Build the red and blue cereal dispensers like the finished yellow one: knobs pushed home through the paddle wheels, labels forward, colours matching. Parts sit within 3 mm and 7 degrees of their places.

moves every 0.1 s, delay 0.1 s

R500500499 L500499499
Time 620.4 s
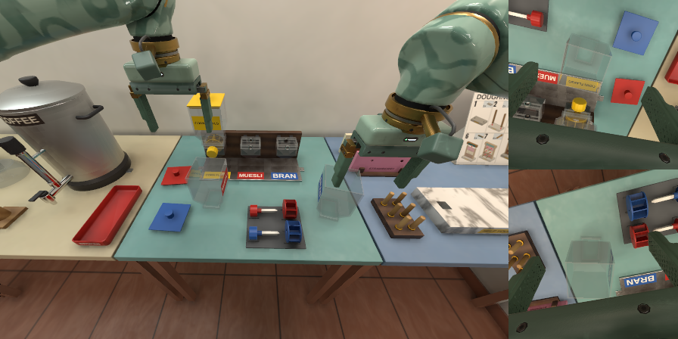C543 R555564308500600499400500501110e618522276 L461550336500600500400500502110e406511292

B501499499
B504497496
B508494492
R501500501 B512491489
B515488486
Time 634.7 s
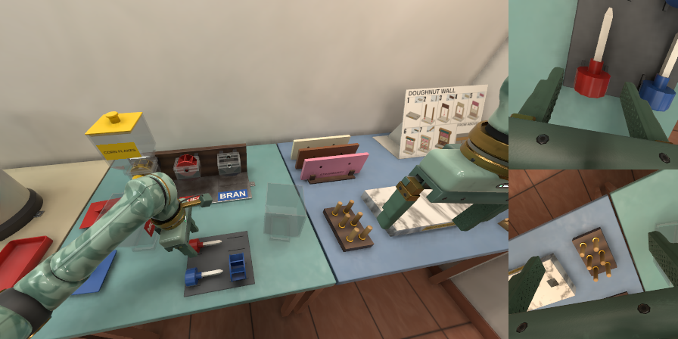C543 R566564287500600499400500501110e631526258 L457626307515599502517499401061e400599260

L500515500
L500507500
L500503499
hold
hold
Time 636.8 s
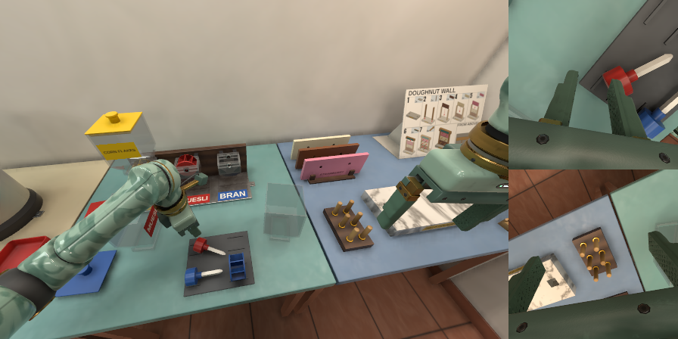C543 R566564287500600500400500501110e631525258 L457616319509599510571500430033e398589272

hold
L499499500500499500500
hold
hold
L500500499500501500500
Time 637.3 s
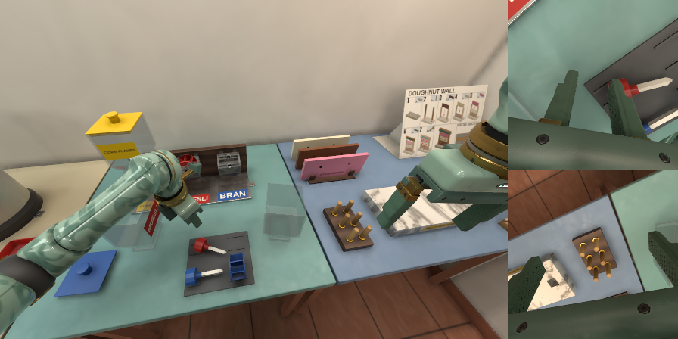C543 R566564287500600499400500501110e631525258 L456615320509599510577500436033e398588274

L501499497501506501500
L502498493503513503503
L504498488506524506500
L505498483507533508506
L506498480507538510500e495496500
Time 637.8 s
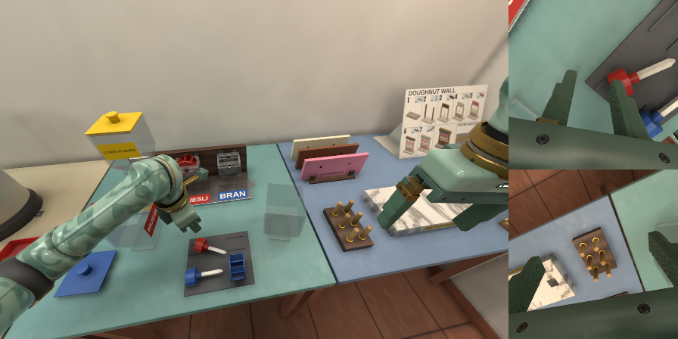C543 R566564287500600499400500501110e631525258 L458615315505599515550511414042e398589273

L507498480507540511507e495494502
L507498481506539511500e500499501
L506500481505536511508
L504502486503527509500e500500501
L502503492502517506500e498496503
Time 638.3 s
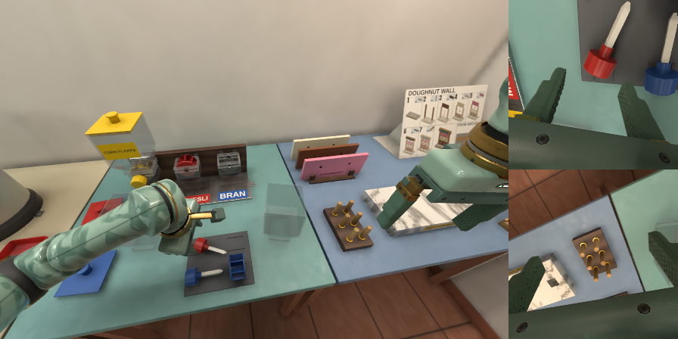C543 R566564287500600499400500501110e631526258 L461615306498597525482524405057e397588273

L501501497
L500500499
L500500499499500500500
hold
L500499500500500500500
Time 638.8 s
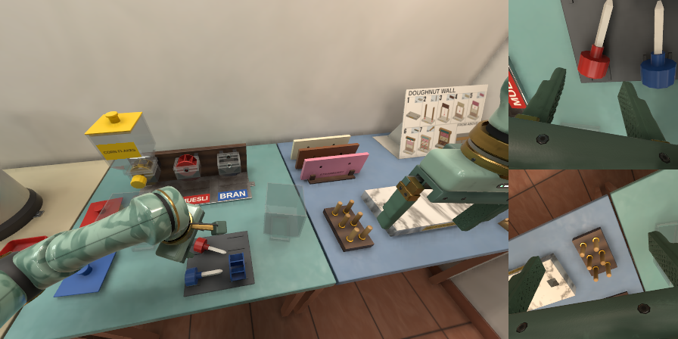C543 R566564287500600499400500501110e631525258 L461615305498597525475524406057e397587274

L500500500
L500501502495500498500
L499503504489500496500
L498507507482500495500
L498510509478500494500
L500514506484499495500
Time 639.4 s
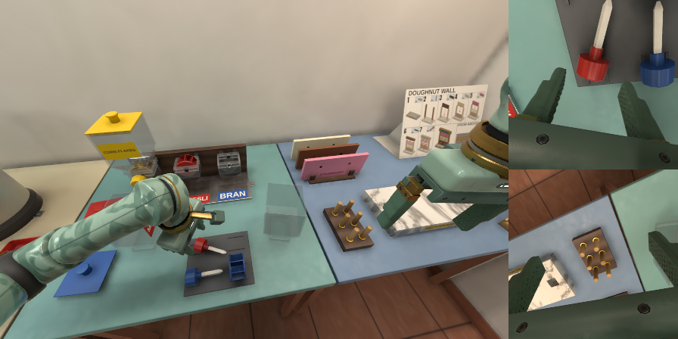C543 R566564287500600500400500501110e631525258 L461617307503600509476509403057e397586274

L501519501492499497500
L502521498497500499500
L502520498
L501514499e506513490
L500507499500500500477
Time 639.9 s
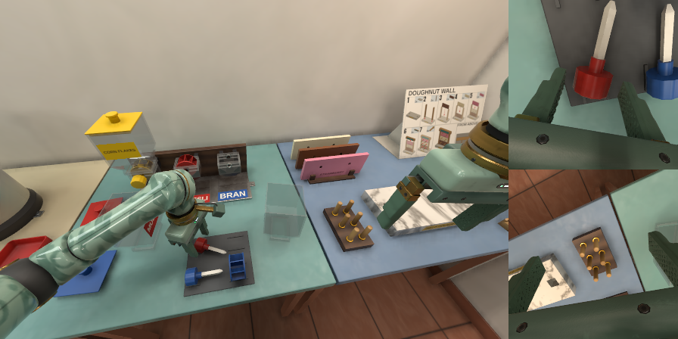C543 R566564287500600500400500501110e631525258 L461627308508599492477494403057e400591272

hold
L500500500
hold
hold
L500500500500500500494
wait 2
L500493500
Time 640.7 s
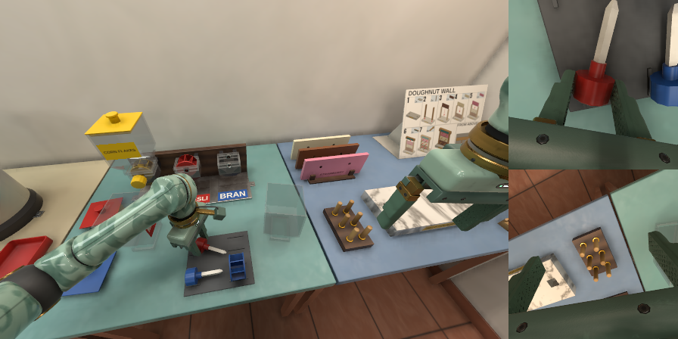C543 R566564287500600499400500501110e631525258 L461629308508599492477494403038e401593270

L500486500501499501500
L498483503500492505500
L495484507500484511500
L492485512501475518500
L490484515504468523500
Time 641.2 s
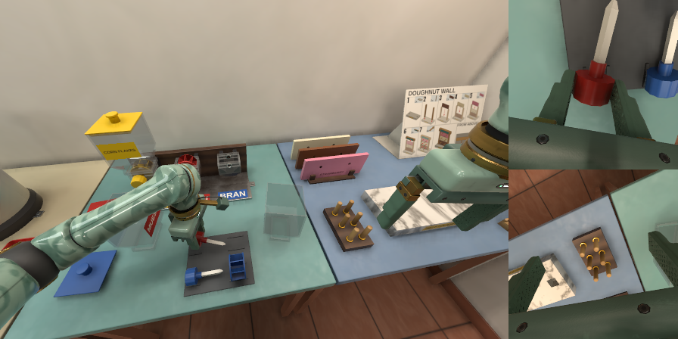C543 R566564287500600500400500501110e631525258 L460622310497600493495493400039e400585278

L490484517507466525500
L490484517510466524500e521445536
L489484517514467524500
L490484517517468524500
L490484517521469524500e538450522
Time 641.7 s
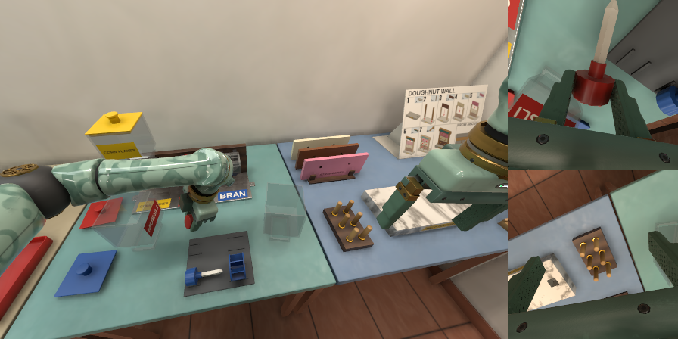C543 R566564287500600499400500501110e631525258 L454613321452587496557528423038e413553300

L490484518524471524500e542453517
L490484518526474523500
L491484518528476523500
L492484519529479522500
L493485519528483520500
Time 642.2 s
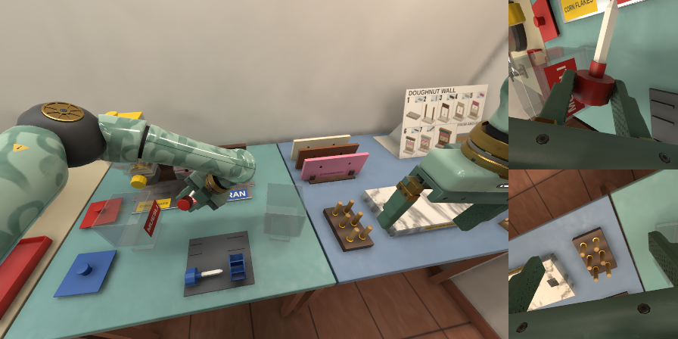C543 R566564287500600500400500501110e631525258 L449604331419558501557580482038e438533306

L495489515522489514500
L496493511514494508500
L498497506506497504500
hold
L500500499
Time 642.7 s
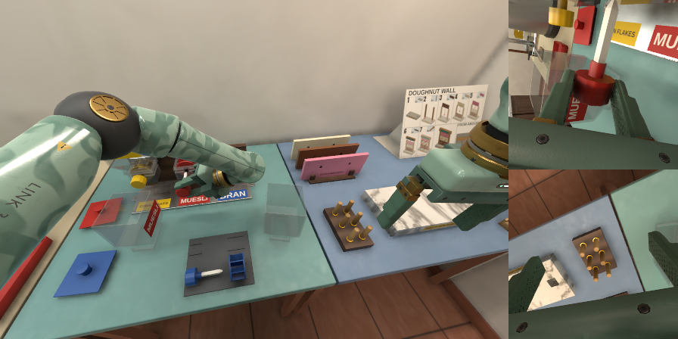C543 R566564287500600499400500501110e631525258 L447600336411545502545589508038e448531305

hold
hold
hold
L499500505501501499500
L498500512501501498500
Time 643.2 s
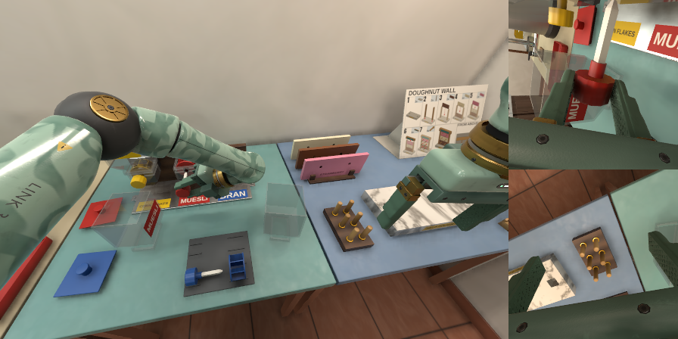C543 R566564287500600499400500501110e631525258 L447601337411545503545589508038e447532306

L497500515
L497500517
L497499519
L497499518
L497500516
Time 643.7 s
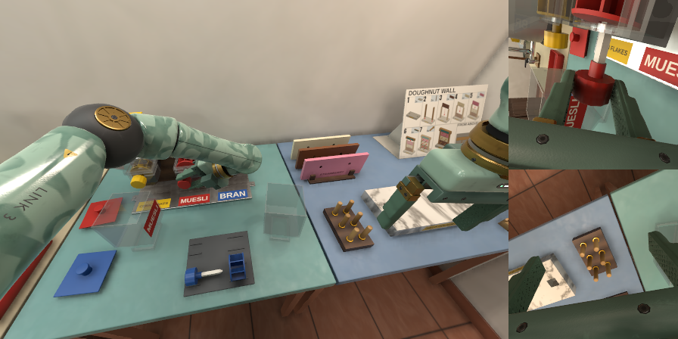C543 R566564287500600499400500501110e631525258 L445601346411546503546588508039e446535306

L498500514
L499500510
L499500506
L500500503
hold
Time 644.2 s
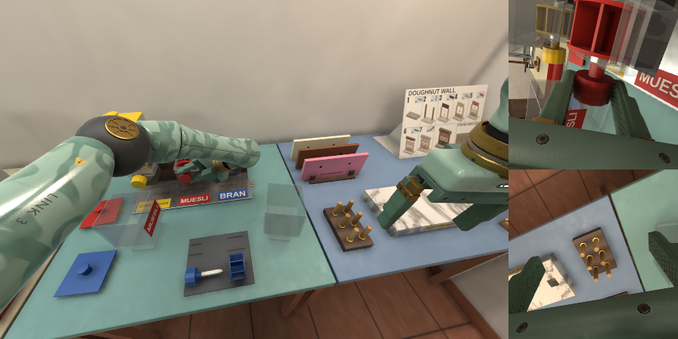C543 R566564287500600500400500501110e631525259 L444601352411546503546588509038e448540306

hold
L500500502501501500516
hold
hold
hold
hold
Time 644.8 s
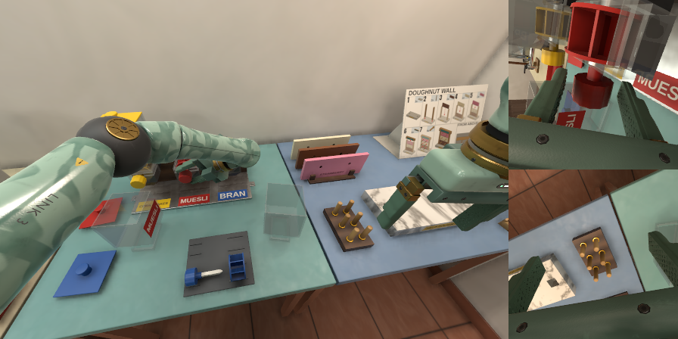C543 R566564287500600499400500501110e631525258 L444601352411546503546588509054e448540306

hold
hold
L508495499
L517490498
L525487497500500499500
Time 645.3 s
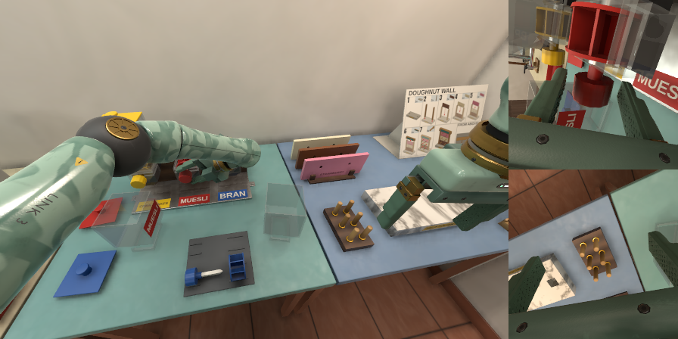C543 R566564287500600499400500501110e631525258 L447599352411546504546588509054e451539306

L530487492500500496500
L532492478500499489500
L532498464500498482500
L530502453500497476500
L530506447500497472503e461482501
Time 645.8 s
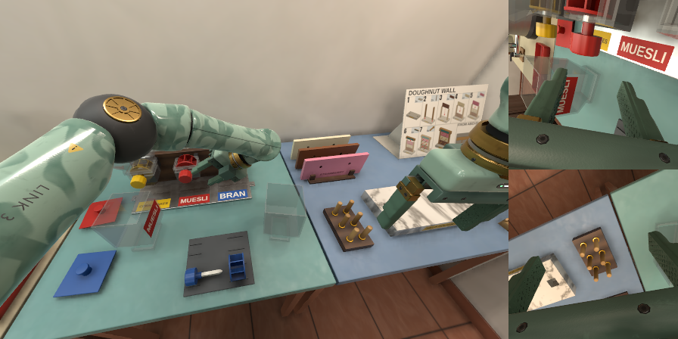C543 R566564287500600499400500501110e631525258 L463596340423563503563577510054e449527305

L529508445500497471500e457494501
L528508446499496471500
L528509445499496470500
L528510445499497470500
L526512447499497472500
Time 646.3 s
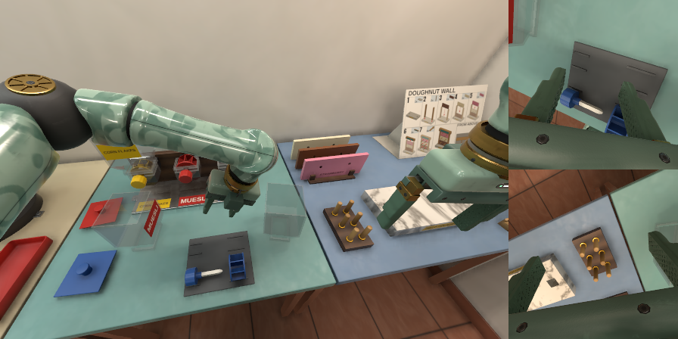C543 R566564287500600499400500501110e631526258 L480600311467594501593533514057e427530305

L523512453499497475503
L517512467499498482500
L510512481499499489500
L505508491
L501502497500500498500
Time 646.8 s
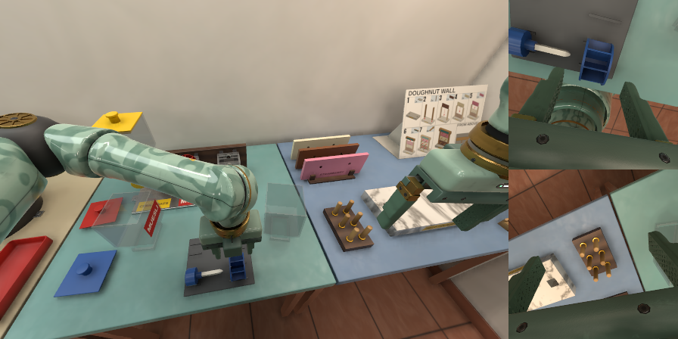C543 R566564287500600499400500501110e631525258 L489607293499600500599500517060e419540303

L500500499
hold
hold
hold
L500510500
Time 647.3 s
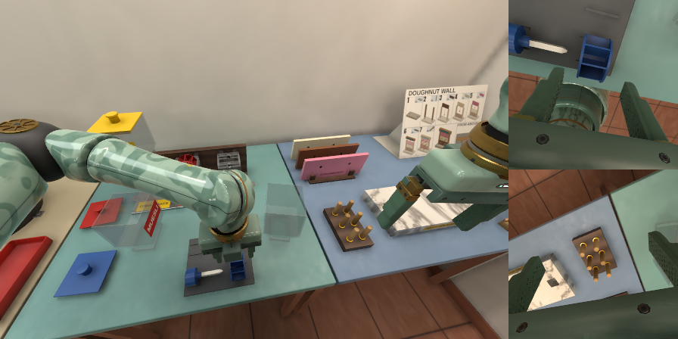C543 R566564287500600499400500501110e631525258 L489607293500600501599499517060e419541303

L500521501500500501500
L500526501
L500525500500500500500
L500518500
L500509500
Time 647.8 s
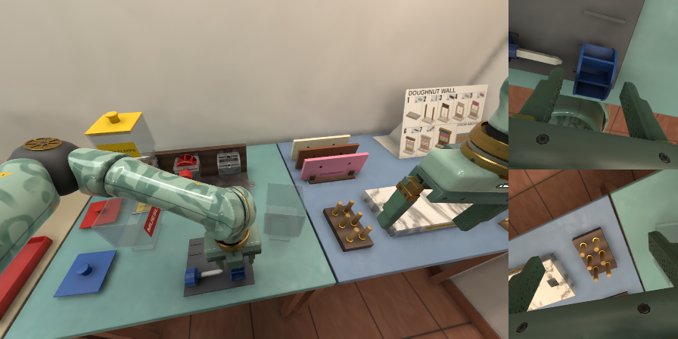C543 R566564287500600499400500501110e631525258 L489619293499600500599501517060e420548303

hold
L500500499
L500499499500500500472
hold
hold
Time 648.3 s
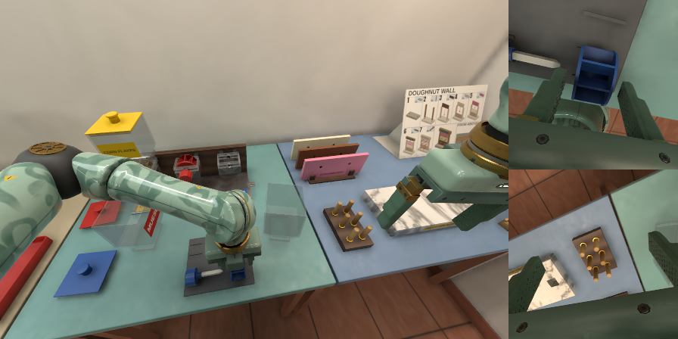C543 R566564287500600499400500501110e631525258 L489620293499600500599501517037e420550303

hold
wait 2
L500491500
L499481502500499500500
L498473512500493500500
L496469525501485500500
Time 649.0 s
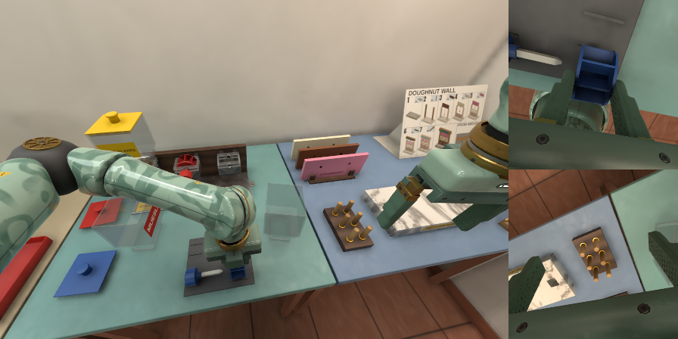C543 R566564287500600499400500501110e631525258 L489615294500600500598500519038e419544303

L494466537501477501500
L494466545501472501500
L494468548502469501500
L493470549502468501500
L492472550502468501500
